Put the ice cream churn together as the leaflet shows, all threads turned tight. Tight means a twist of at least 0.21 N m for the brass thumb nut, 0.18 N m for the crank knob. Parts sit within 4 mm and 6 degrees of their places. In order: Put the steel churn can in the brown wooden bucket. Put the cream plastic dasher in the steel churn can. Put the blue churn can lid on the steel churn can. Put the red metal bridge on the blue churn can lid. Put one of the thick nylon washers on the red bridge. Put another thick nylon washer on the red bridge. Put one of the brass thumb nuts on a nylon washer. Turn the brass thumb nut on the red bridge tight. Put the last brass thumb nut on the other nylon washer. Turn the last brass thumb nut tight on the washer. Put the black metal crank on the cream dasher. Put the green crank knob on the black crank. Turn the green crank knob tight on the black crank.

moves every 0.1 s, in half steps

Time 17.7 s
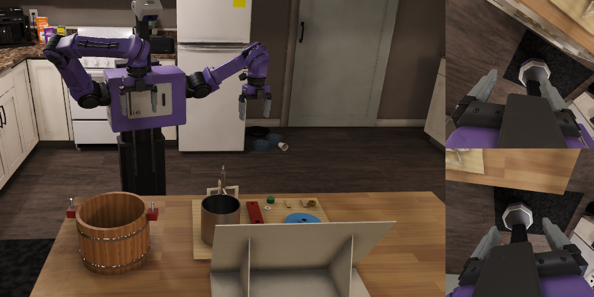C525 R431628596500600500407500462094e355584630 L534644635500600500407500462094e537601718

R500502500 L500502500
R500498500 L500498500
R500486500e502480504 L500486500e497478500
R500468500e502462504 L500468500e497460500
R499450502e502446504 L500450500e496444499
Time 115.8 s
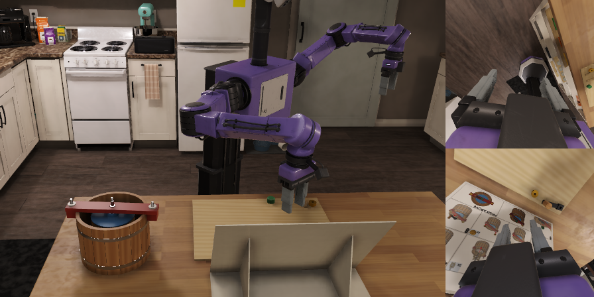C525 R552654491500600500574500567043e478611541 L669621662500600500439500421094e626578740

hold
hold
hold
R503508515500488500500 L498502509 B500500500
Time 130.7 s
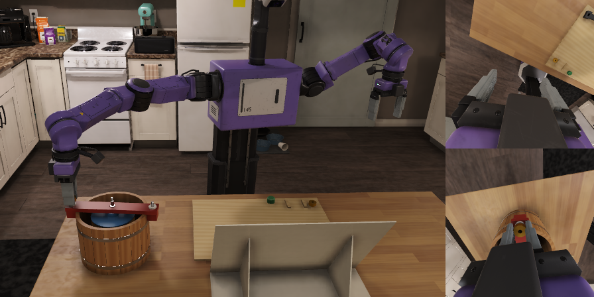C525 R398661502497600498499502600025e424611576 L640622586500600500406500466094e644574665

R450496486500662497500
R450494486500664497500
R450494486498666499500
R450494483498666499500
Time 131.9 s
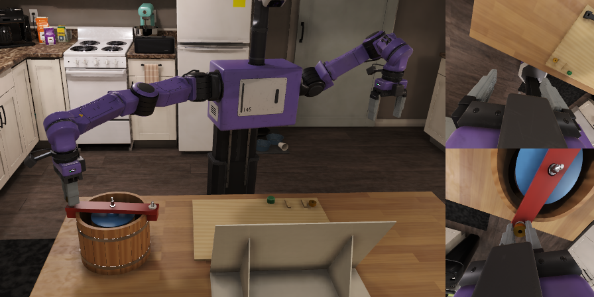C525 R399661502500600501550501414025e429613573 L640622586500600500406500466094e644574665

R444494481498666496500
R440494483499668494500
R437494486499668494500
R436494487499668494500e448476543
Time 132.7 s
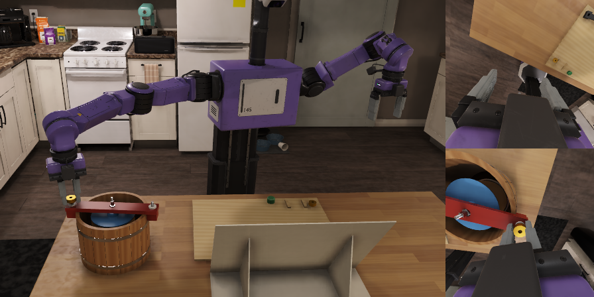C525 R398661502502600497406501467025e425613576 L640622586500600500406500466094e643574665

R434496493502668497500 L498498496
R435496495502660497500
R435496495502624497500
R435496495501584496500
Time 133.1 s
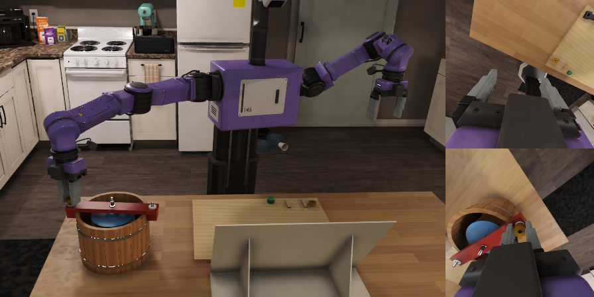C525 R398661502500600497411501547025e424614576 L640622586500600500406500466094e643574665

R434498496500554497500
R432500499500544497500e456490539
R432504502502542497500e457500538
R432510505504542495500e460514534
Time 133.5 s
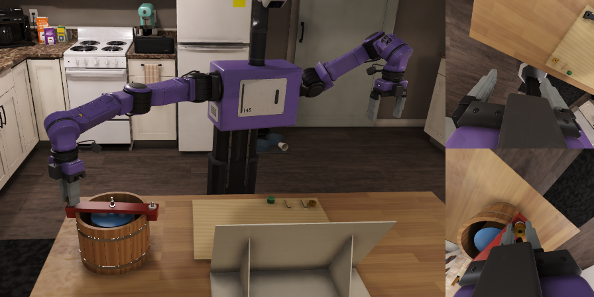C525 R398661502499600498421501562025e424614577 L640622586500600500406500466094e643574664

R431516509505542494500e461520536 Le529530531
Re460514537
R430518508503530492500
hold
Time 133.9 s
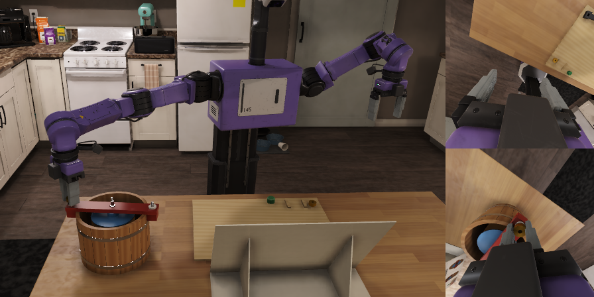C525 R398661502499600498427501568025e424618576 L640622586500600500406500466094e644574665

hold
hold
R431518506503524492510
hold
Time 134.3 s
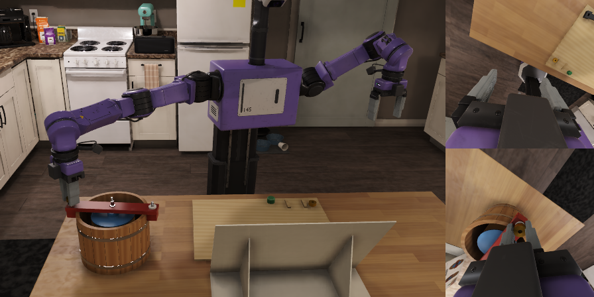C525 R398661502499600498427501568028e424618576 L640622586500600500406500466094e644574665

hold
hold
R427516511504522495500
R427516511504490495500
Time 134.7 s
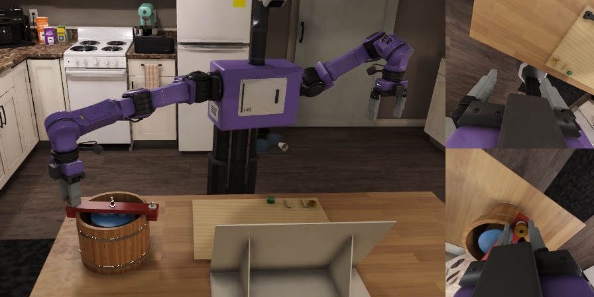C525 R399661502500600498427502568035e424618576 L640622586500600500406500466094e644574665

R427514511502444494500
R427514508502402494500
R427514508501384493500
R425514507501380493500
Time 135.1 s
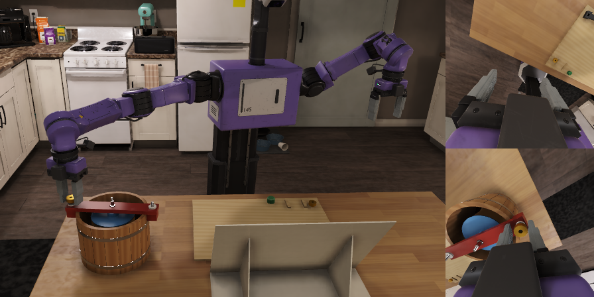C525 R399661502501600498402502518035e424617576 L640622586500600500406500466094e644574665

R424514509499380494500
R423512507499380494500
R420510508500380497500
R421508506500380497500
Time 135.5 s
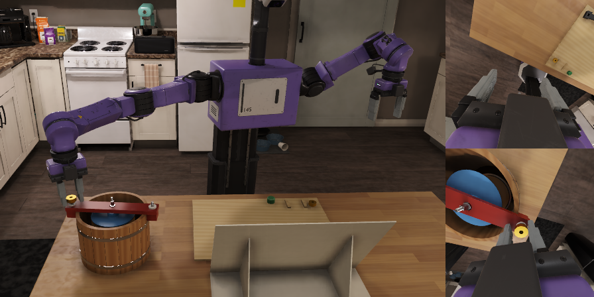C525 R399662502503600499422502438035e426616575 L640622586500600500406500466094e644574665

R419508505500380497500
R421508506500380497500
R420506508500380497500
R420504508500378497500
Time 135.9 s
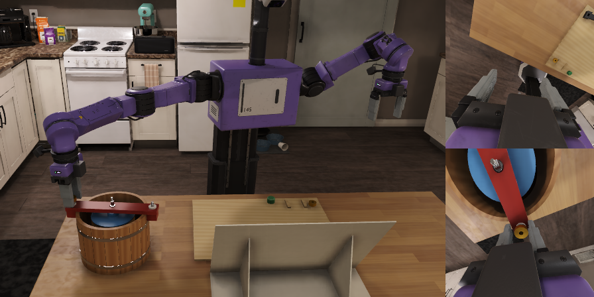C525 R399662503502600501495501400035e427616574 L640622586500600500406500466094e644574665

R453494478501362498500
R422502502498378499500
R416502502498382499500
R407502505500386497500
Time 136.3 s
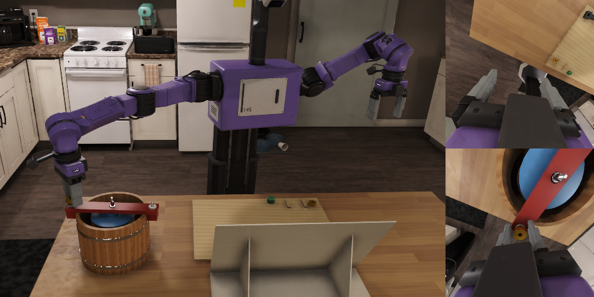C525 R399662503500600502572501431035e426615575 L640622585500600500406500466094e644574665

R417500498500380497500
R421498496500378497500
R424498496500376497500
R427496496501376498500e453484539
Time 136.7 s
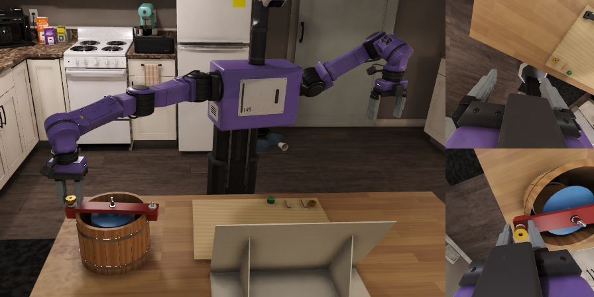C525 R398662503499600502600501508035e427615574 L640622586500600500406500466094e644574665

R427496496500376497500
R428494494500376497500
R426498497500378497500
R427502498500394497500
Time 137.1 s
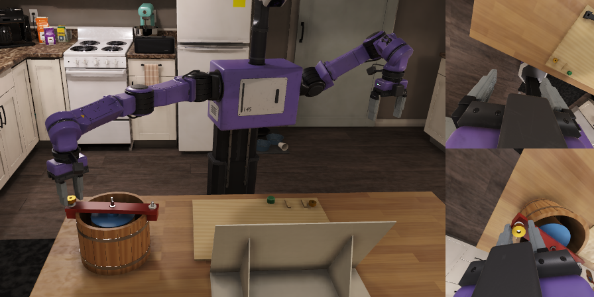C525 R398661502498600501559501581035e426615575 L640622586500600500406500466094e644574665

R429502500500420497488
R429502500500456497500
R432500499501488496493
hold
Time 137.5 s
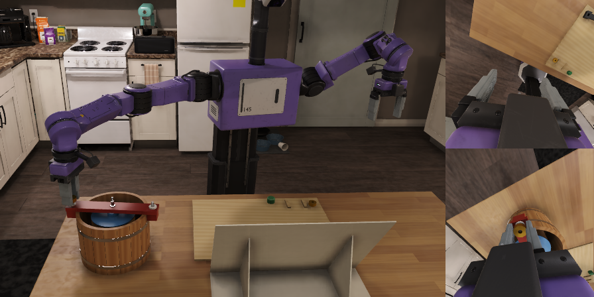C525 R398661502498600499516501599027e424614576 L640622586500600500406500466094e644574665

hold
R430500501501556498500
R430502501501602498500
R430502501501642498500
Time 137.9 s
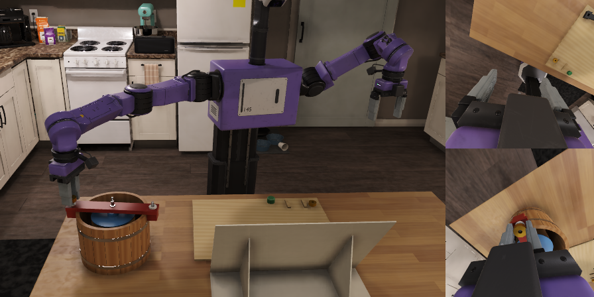C525 R398661502498600500531501595027e425614576 L640622586500600500406500466094e644574665

R429502502501662498500
R428502501501668498500
R428502501501670498500
R428504501501672498500
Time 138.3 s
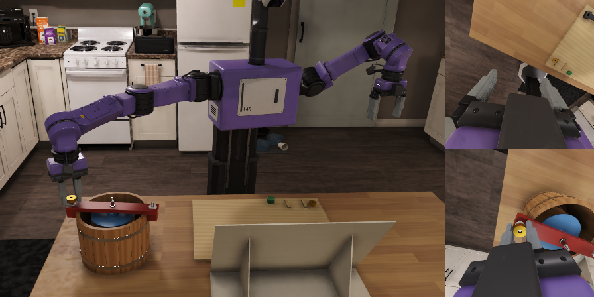C525 R398661503498600502590501543027e427614574 L640622586500600500406500466094e644574664

R426504500500672497500
R428504497501670496500
R433504495501668496500
R435504492504668495500
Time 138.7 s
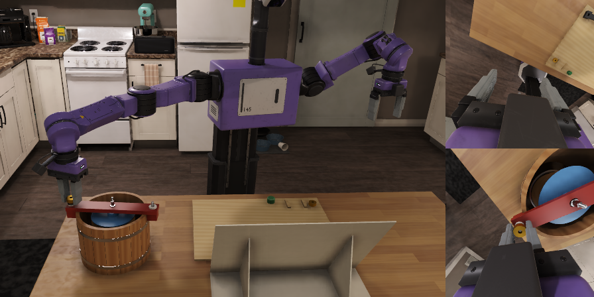C525 R399661503500600502592501460027e429615573 L640622586500600500406500466094e644574665

R435504492504668495500
R433506495504670495500
R427508498504670495500e445494540
R425510501504670495500e438498545
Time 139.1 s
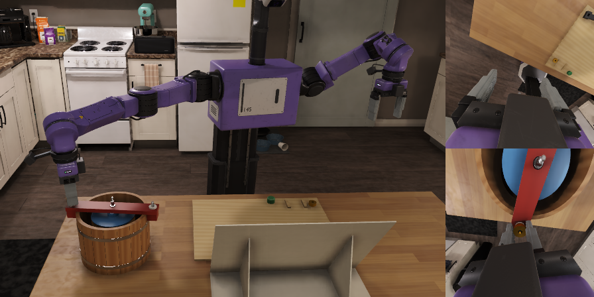C525 R399661503502600501530501405027e429615572 L640622586500600500406500466094e644574665

R423512503504672495500
R422512505505672494500
R421514506505672494500
R421514506507672495500
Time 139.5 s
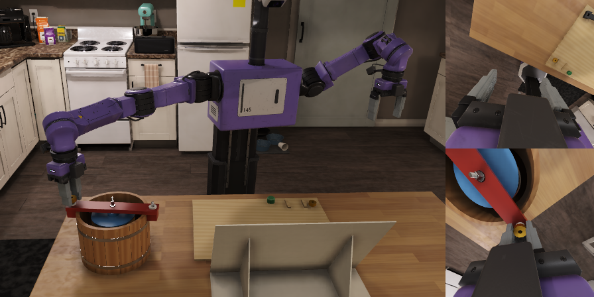C525 R399661502503600499448500415027e426616575 L640622586500600500406500466094e644574665

R423516507508672493500
R424516509508672493500
R424516509508670493500
R427516508508670493500
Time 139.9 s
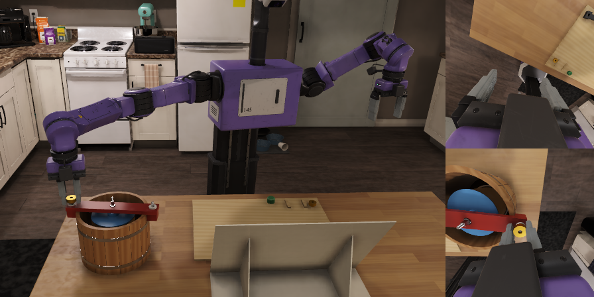C525 R398661502502600498401501484027e425617576 L640622586500600500406500466094e644574665

R428516510507668495500
R430516508507652495500
R431518509507626495500
R431518509507590495500e461504536 Le528530530
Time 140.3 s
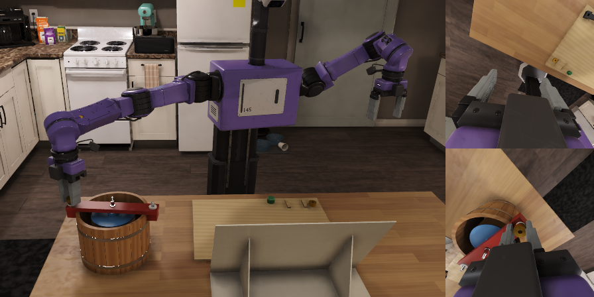C525 R398662502500600497417501556027e424617577 L640622586500600500406500466094e644574665

R431518509505558494500
hold
hold
hold
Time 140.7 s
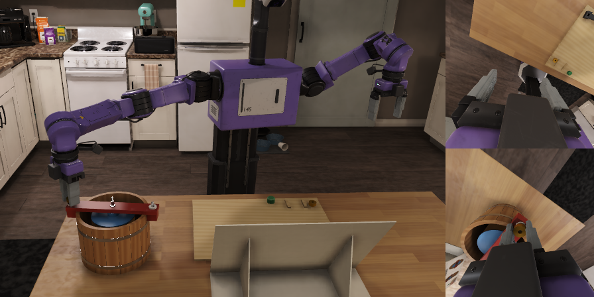C525 R398662502499600498427501568027e424618577 L640622586500600500406500466094e644574665

R431518509505524494510
R431518509505524494508
R431518509505522494500
R430518508502490494500
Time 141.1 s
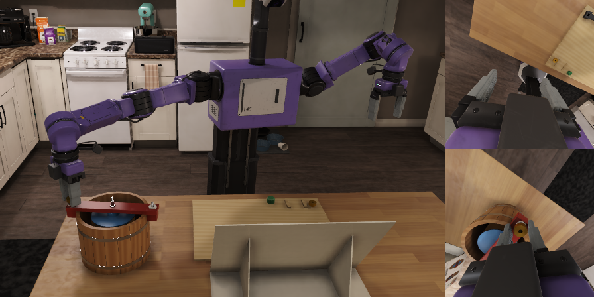C525 R398661502500600498427501568035e424618576 L640622586500600500406500466094e644574665

R428518510502444494500
R426518510501404493500
R426516510501384493500
R426516510501380493500
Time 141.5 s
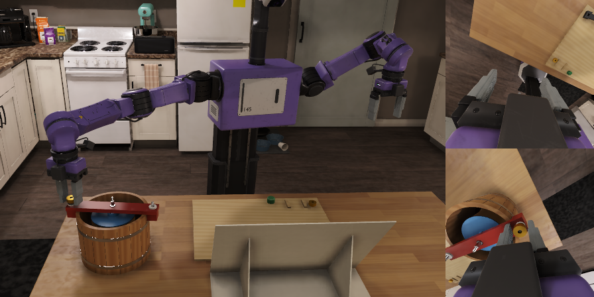C525 R398661502501600497402502518035e424618576 L640622586500600500406500466094e644574665

R426516510502380494500
R424514509501380496500
R423514507501380496500
R421512506501380496500
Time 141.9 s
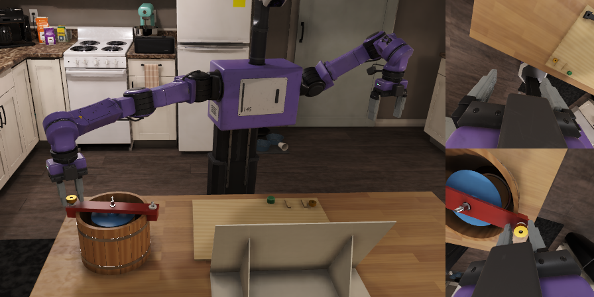C525 R399662502503600499422501438035e426617575 L640622586500600500406500466094e644574665

R420510508500380497500
R420510508500380497500
R420508508500378497500
R420506508500380497500
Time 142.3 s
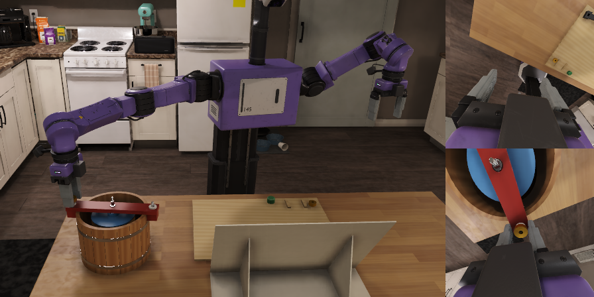C525 R399662503502600500495500400035e426616574 L640622586500600500406500466094e644574665

R437502489501370498500
R419504505500380497500
R421502496502378497500
R411504506500382497500
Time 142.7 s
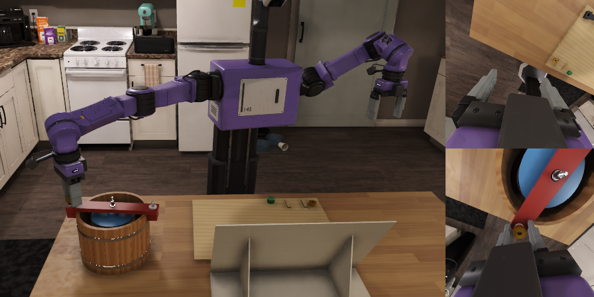C525 R399662503501600502572501431035e427615574 L640622586500600500406500466094e644574665

R419502499500378497500
R419500499500378497500
R422498499500378497500
R423498497500378497500
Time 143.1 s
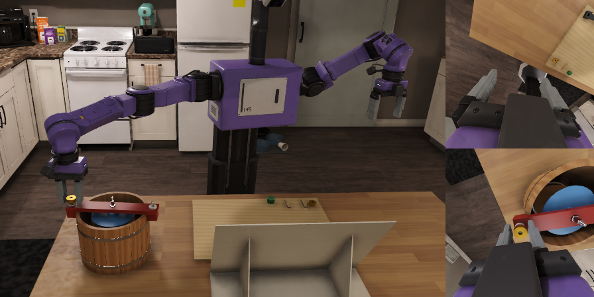C525 R398662503499600502600501509035e427615574 L640622586500600500406500466094e644574665

R426498497500378497500e449484541
R427498496500376497500e452486541
R428498497500378497500
R428498497500394497500
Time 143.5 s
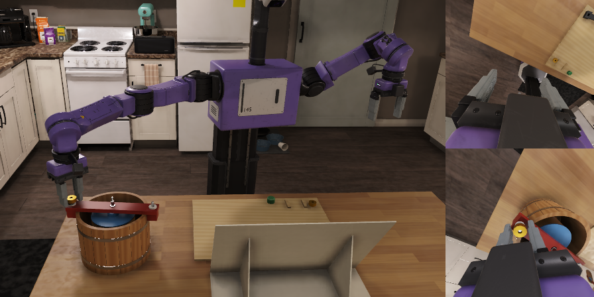C525 R398661502498600500559501581035e425615575 L640622586500600500406500466094e644574665

R428502501500420497488
R430502501500456497500
R430502501501488498500
hold
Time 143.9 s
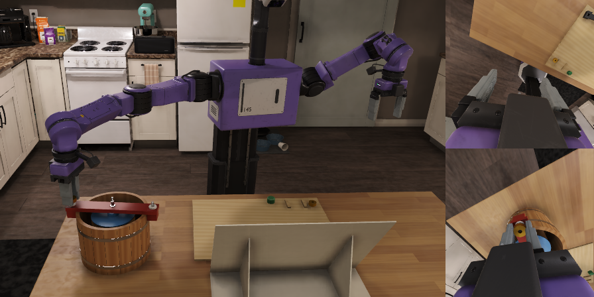C525 R398661502498600499516501599026e424615576 L640622586500600500406500466094e644574665

R430502501502520497496
R429502502502554497500
R429502502502602497500
R426504503501642498500
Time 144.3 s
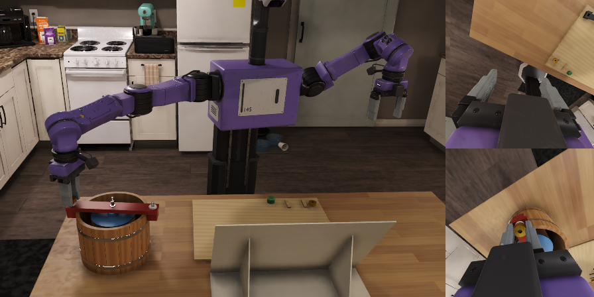C525 R398661502498600500531501595025e425615576 L640622586500600500406500466094e644574665

R426504503501662498500
R426504503501668498500
R426504503502672497500
R426506503502672497500
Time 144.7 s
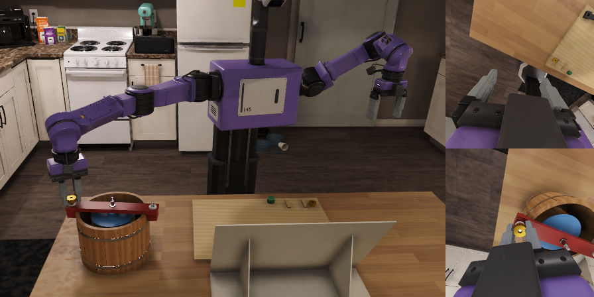C525 R398661503498600501590501543025e427615574 L640622586500600500406500466094e644574665

R426506503502672497500
R428506501502670497500
R428506497502670497500
R431506494502668497500
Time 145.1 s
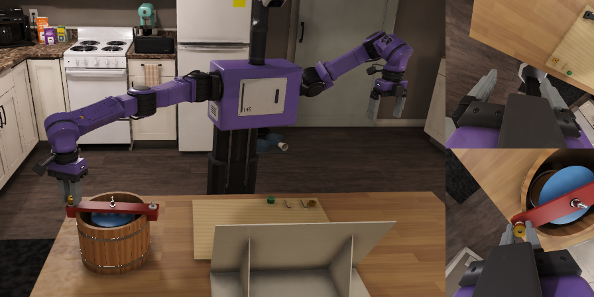C525 R399661503500600502592501460025e429615573 L640622586500600500406500466094e644574665

R431508494504668495500
R428508497504670495500
R426510500504670495500
R423512503505670497500e440498547 Le526532531
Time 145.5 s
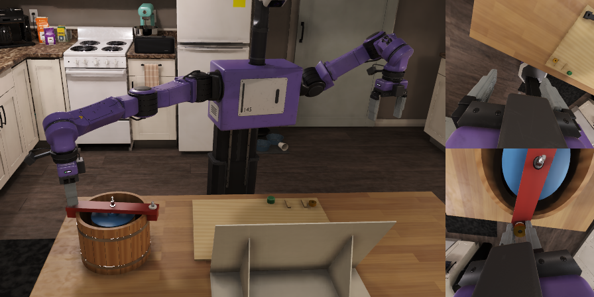C525 R399662503502600501530500405025e429615573 L640622586500600500406500466094e644574665

R422514505507672495500
R421514506507674495500
R421516506507672495500
R421516506507670495500
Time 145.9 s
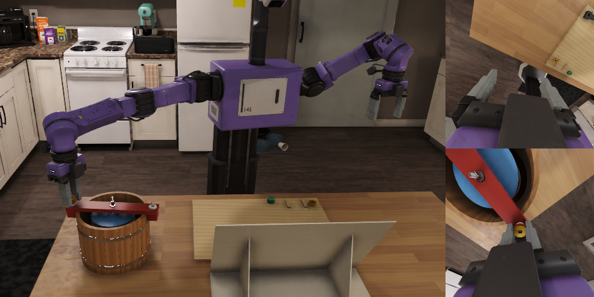C525 R399662502502600499447500415025e426616575 L640622586500600500406500466094e644574665

R423516507508670493500
R424518509508670493500
R424518509508670493500
R427518508508670496500
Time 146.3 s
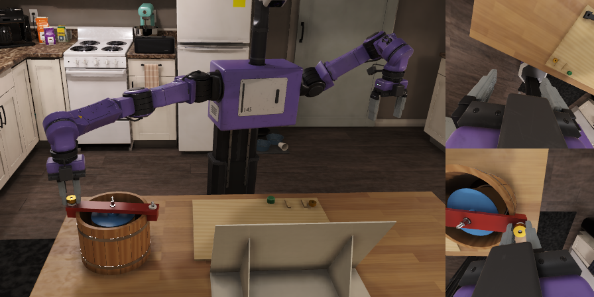C525 R399662502502600497401502483025e424617576 L640622586500600500406500466094e644574665

R427518508508670496500
R430518508508652496500
R430518508507626495500
R431518509507590495500e459504539 Le528532530
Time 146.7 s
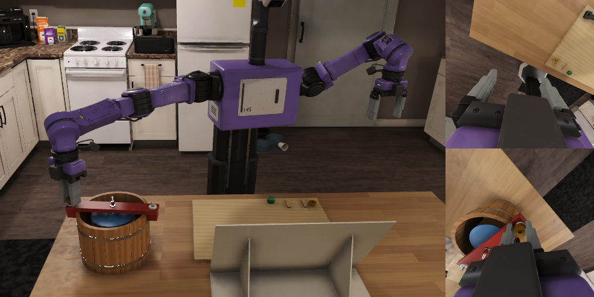C525 R398662502500600498417501556025e424618577 L640622586500600500406500466094e644574665

R431518509505558494500
hold
hold
hold
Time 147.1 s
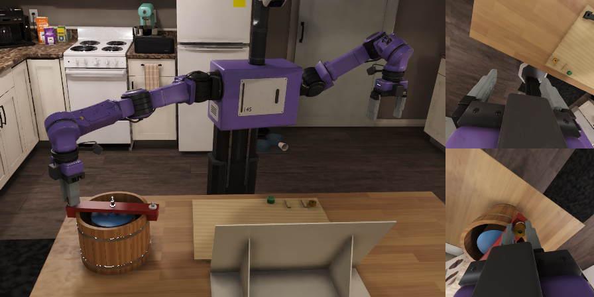C525 R398662502500600498426501568025e424618577 L640622586500600500406500466094e644574664

R431518509505524494510
hold
R433518508504522495500
R430520508502490494500
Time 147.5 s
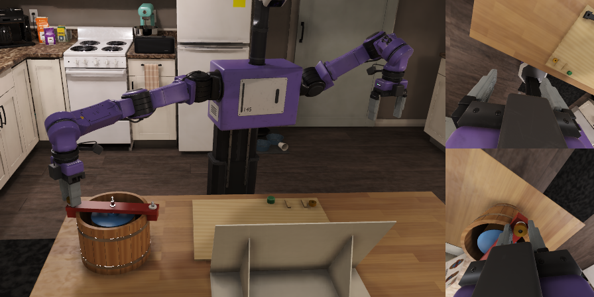C525 R399662502500600498427501568035e424618576 L640622586500600500406500466094e644574665

R428520510502444494500
R428518510502404491500
R428516510501384493500
R427516508501380493500
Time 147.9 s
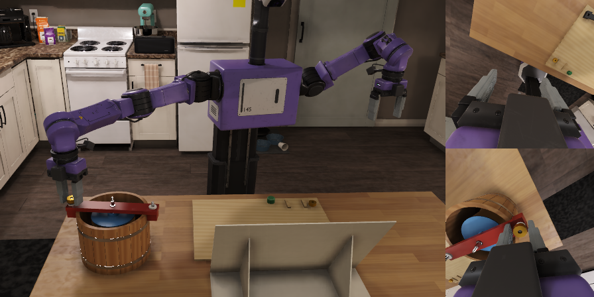C525 R399662502502600498402502518035e424618576 L640622586500600500406500466094e644574665

R424516509501378496500
R424514509501380496500
R423514507501380496500
R421512509501380496500
